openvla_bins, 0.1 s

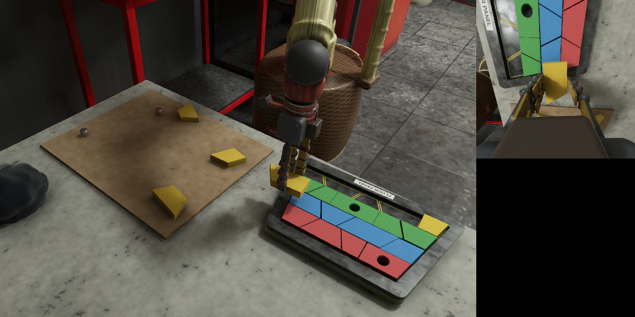R 116 38 900, -4 77 63, -53 52 -67, 50. Base. Camera 709, 2 -77 -64

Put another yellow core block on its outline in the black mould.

147 130 126 128 128 128 86 128 128 128
